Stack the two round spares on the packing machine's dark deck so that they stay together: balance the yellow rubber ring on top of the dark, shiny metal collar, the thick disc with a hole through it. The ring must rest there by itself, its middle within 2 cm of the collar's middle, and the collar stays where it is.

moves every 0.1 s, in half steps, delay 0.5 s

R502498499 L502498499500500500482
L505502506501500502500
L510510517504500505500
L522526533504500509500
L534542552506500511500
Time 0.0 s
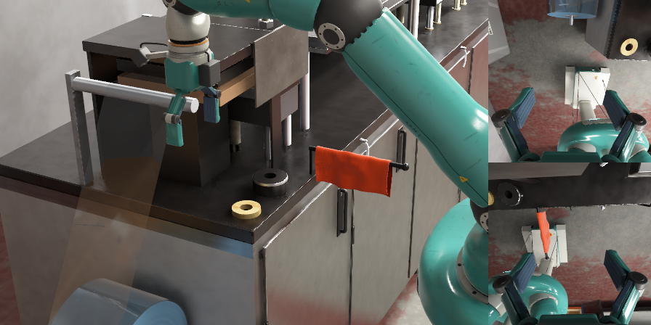C526 R551621664500600500551500586096e612567625 L475631556500600500551500586096e531572511

L542550566506500511500
L544556572508500511500
L545560574510500513500
L545560574510500513500
L544562572508500514500
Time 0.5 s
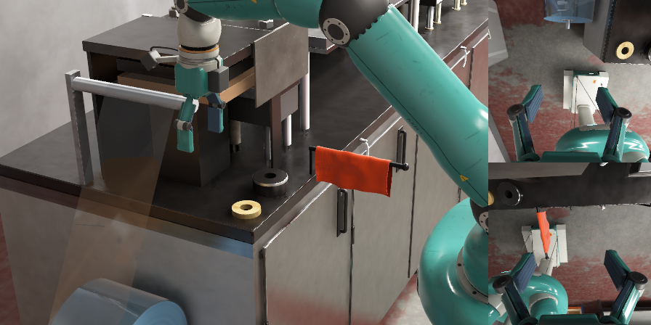C526 R551621664500600500551500586096e612567625 L478636561495600502551500586078e533571511

L541564572508500514500
L538566571510500513500
L533570568508500511500
L525568556507502510500
L513562545507502510500
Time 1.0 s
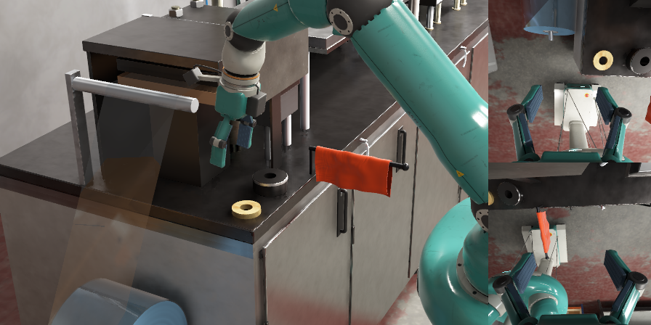C526 R551621664500600500551500586096e612567625 L491654584482598510551501586078e537571521

L504548529505500506500
L498532514502500503500
L496516505
hold
hold
